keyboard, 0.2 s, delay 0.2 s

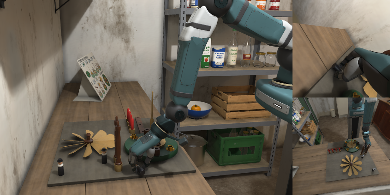R -15 493 787, -11 98 17, -91 -3 -40, 6, tips 15 31 124, 16 60 126, 6 44 70. Camera 521, 1 29 96, 100 -2 0

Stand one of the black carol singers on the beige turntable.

> s2 k5 e7 l1 x6
